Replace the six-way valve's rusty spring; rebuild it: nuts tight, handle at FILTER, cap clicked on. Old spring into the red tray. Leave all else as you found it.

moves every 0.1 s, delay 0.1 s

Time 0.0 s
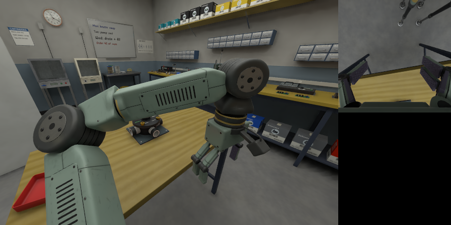C525 R534568309500600500411500454120e448535304

hold
B500499501
B502495503
B504490507
B506485511
B508480514
B510475517
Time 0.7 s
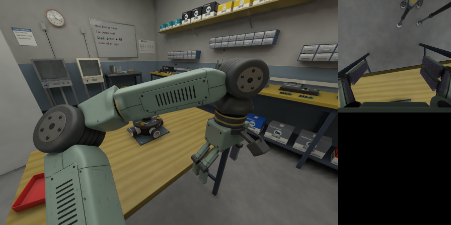C525 R534568309500600500411500454119e448535304

B511471520
B513468523
B514465525
B515461527
B516458529
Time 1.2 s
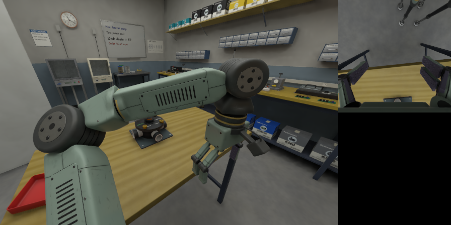C525 R534568309500600500411500454119e448535304

B518457531
B518457531
B519455532
B518454532
B518455531
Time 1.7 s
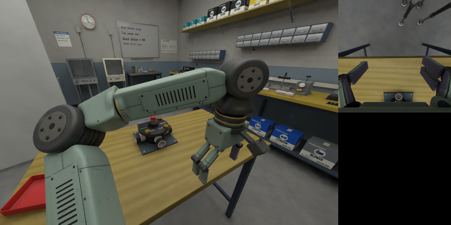C525 R534568309500600500411500454119e448535304

B518457531
B517458530
B516460529
B515462526
B514465524
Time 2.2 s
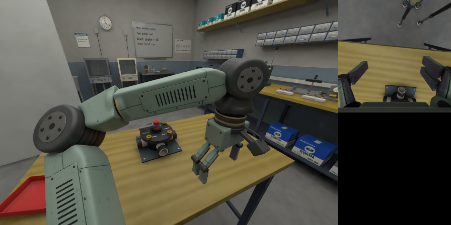C525 R534568309500600500411500454119e448535305

B512469521
B511474519
B509478516
B507482513
B505487509
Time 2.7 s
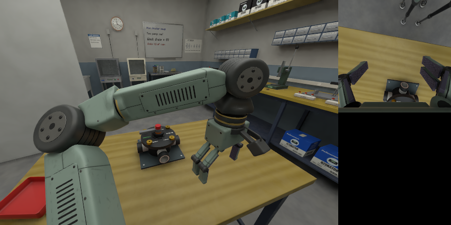C525 R534568309500600500411500454119e448535304

B503493505
hold
hold
hold
hold
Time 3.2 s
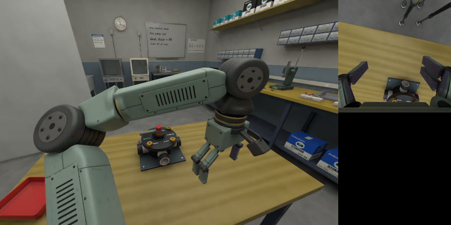C525 R534568309500600500411500454119e448535304

R495495507500497500460
R489490515500493500460
R479488529500484500460
R471491540500476500460
R466494547500471500460
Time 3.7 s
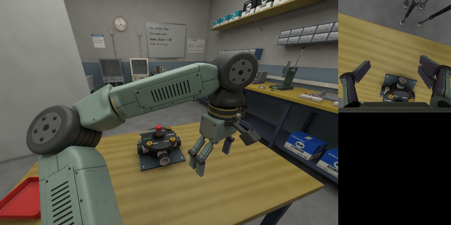C525 R530565315500600500417500444107e446535302

R465497549500470500460
R465498549501470500460
R464499549501469501464e493507499
R464500550501469501500e496509504
R466502549500470500500
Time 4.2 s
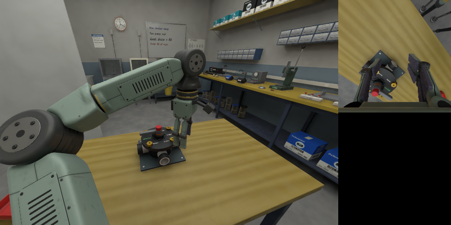C525 R514563337501600500452500413067e439536297

R465502549500470500500
R464502549501469501500
R466504548501470501500
R469505545501473501500
R475508536501480501500
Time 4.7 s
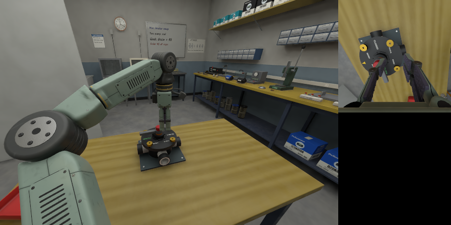C525 R494564364501600499509499400044e441537300

R483509525501488501500
R492507512501495500500
R498503504
hold
R501500500501500501500
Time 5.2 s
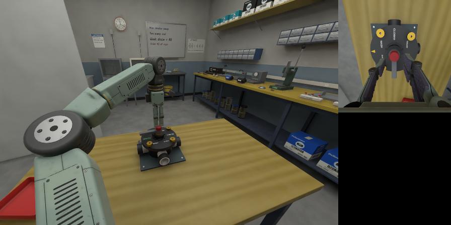C525 R486567375501600499529499404044e443539303

hold
hold
R501507502
R503514503
R502517502
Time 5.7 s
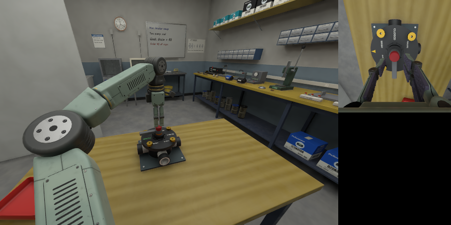C525 R486568376500600500529500404044e443539303

R501514500
R500511500
R500510500
R500507500
hold
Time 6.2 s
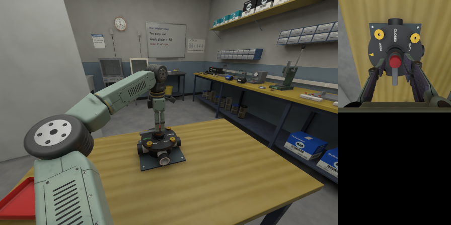C525 R487575376500600500529500404044e441542303

hold
R500499500500500499473
hold
R500500500500500500500
hold
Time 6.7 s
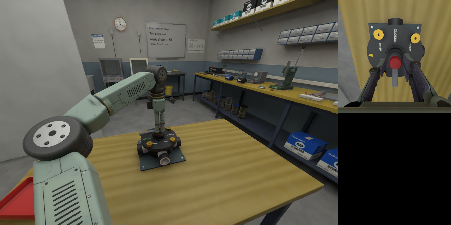C525 R487576376500600500529500404038e440542303

hold
hold
hold
hold
hold
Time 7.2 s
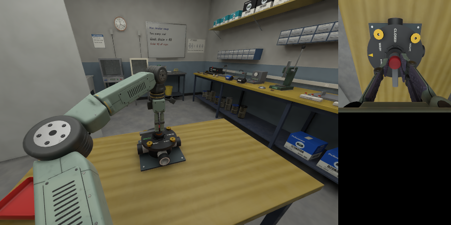C525 R487576376500600500529500404027e440542303

hold
R500493500
R500486500
R500480500
R502481500
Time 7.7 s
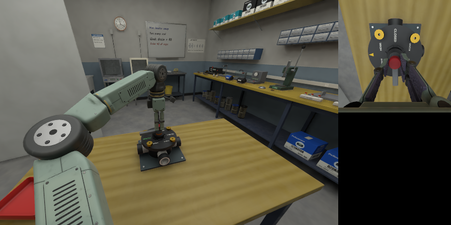C525 R487573376500600500529500404027e441541303

R510483501
R521486501
R537489501
R547494502
R552499502
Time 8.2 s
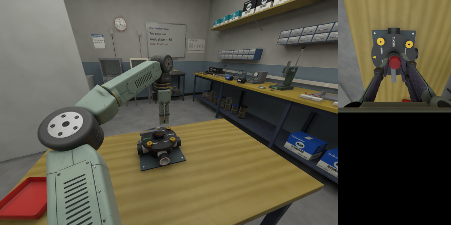C525 R495565376500600500529500404027e449537306

R552504502
R549515502
R541527502
R533539502
R525545501
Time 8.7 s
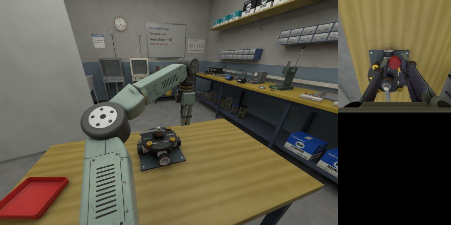C525 R518569377499600500529500404027e463539314

R518549500
R512551501
R507552501
R504551500
R502541500
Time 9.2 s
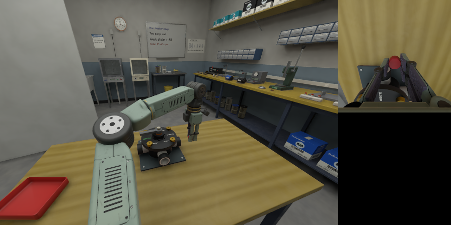C525 R529593378500600500529500404027e462549320

R501530500
R501519500
R500511500
R500504500
hold
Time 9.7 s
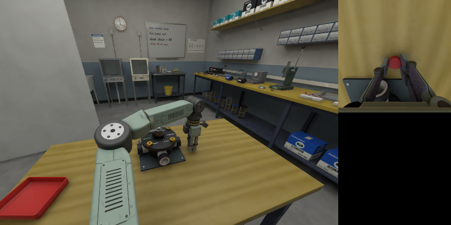C525 R530610378500600500529500404027e459555321

hold
R500500500500500500517
hold
hold
hold
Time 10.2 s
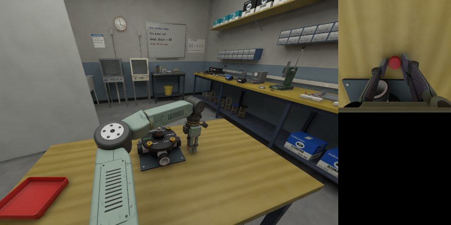C525 R530610378500600500529500404039e459555321

hold
hold
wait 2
R500489500
R500476500500500500489
R499460500
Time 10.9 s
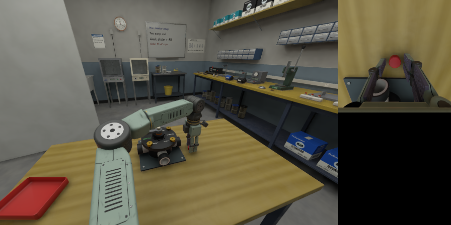C525 R529609378500600500529500404044e459555321

R496450500
R492445499
R487446498
R478450498500500499500
R469455497
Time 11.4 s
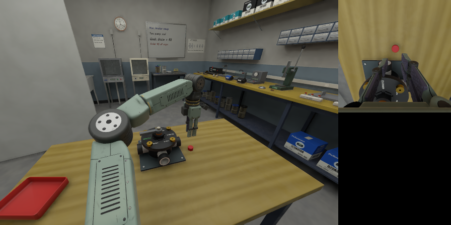C525 R525582377500600500529500404033e462544317

R459465497
R453474496
R447486495
R443494495
R443501495500500500500
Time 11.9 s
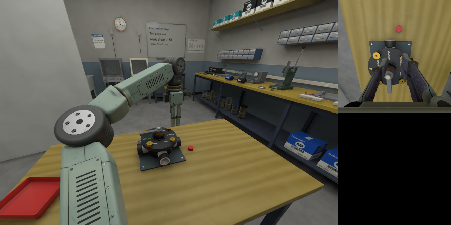C525 R502567375502600501529500404033e452538309

R445505495e468503478
R448513495e470506479
R454521495
R473526497
R489527499
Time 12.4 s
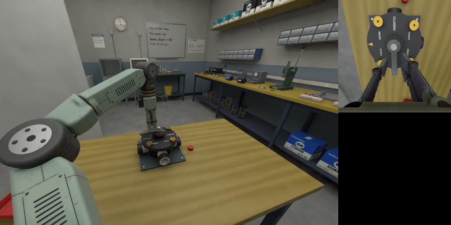C525 R477573373502600501529500404033e436541298

R500522500500500500500
R501514501
R500506500
hold
hold
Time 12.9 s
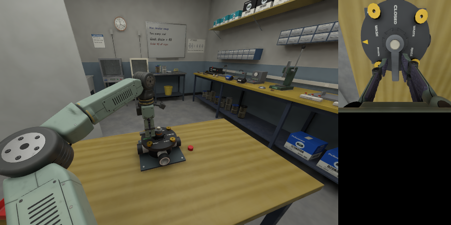C525 R475581373502600501529500404033e431546297

R500499500500500500474
hold
hold
hold
hold
hold
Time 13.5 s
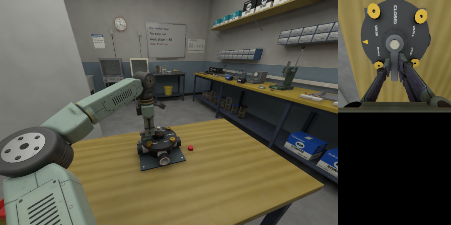C525 R475581373502600501529500404017e431546297

hold
hold
hold
hold
R501490500
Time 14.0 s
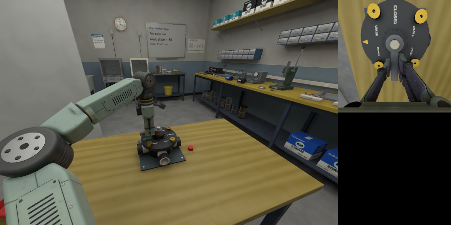C525 R475581373502600501529500404016e431546297

R500479500
R501469500
R502465499
R509464491499503498500
R518467481499505495500
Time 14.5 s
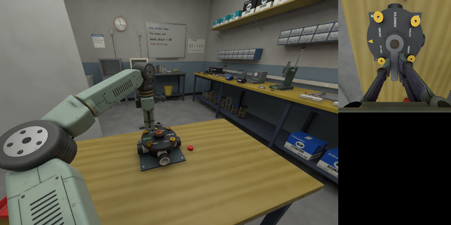C525 R476571372502600501529500404016e435541297

R529477469499508493500
R536487461498510492500
R540495457498511492500
R540500457498511491500
R539510458499511490500
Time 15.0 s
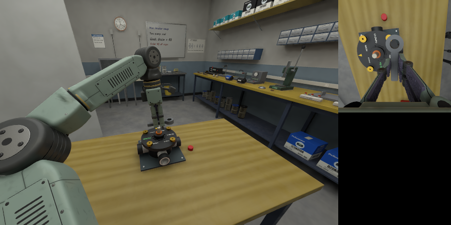C525 R491560357513599498514497401016e433538293

R537521460499511490500
R532535466499510490500
R526545473499510490500
R518552481500511490500e480540500
R513556486500511490500
